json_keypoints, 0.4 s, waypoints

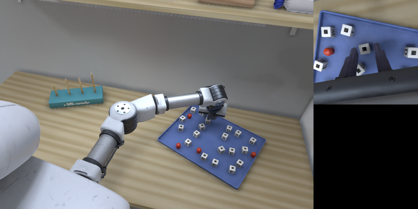R 933 -236 52, 41 6 -91, 14 -99 0, 32. Base. Camera 91 -289 867, 69 26 -68, 36 -93 2
{"arm": {"points": [883.7, -243.0, 161.6, 928.9, -209.9, 52.4, 936.2, -261.3, 52.2]}, "base": [0.0, 0.0, 0.000]}

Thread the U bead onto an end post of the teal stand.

{"arm": {"points": [884.6, -239.2, 151.7, 929.6, -206.0, 42.4, 937.0, -257.3, 42.1]}, "base": [-0.1, -0.3, 0.000]}
